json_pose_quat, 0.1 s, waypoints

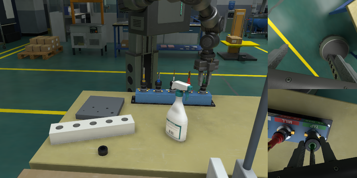R 431 -52 114, 0 0 -100, 32 95 0, 34. L 375 510 441, 0 0 -100, 0 -100 0, 110. Base. Camera 991 -936 503, -72 57 -39, 61 79 0
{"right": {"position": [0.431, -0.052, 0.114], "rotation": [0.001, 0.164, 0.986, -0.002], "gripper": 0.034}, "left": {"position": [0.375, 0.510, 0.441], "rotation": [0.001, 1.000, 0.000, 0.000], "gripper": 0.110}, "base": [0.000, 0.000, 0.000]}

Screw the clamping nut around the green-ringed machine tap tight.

{"right": {"rotation": [0.001, 0.399, 0.917, -0.002], "gripper": 0.024}, "left": {"rotation": [0.000, 1.000, 0.000, 0.000]}, "base": [0.001, 0.000, 0.000]}
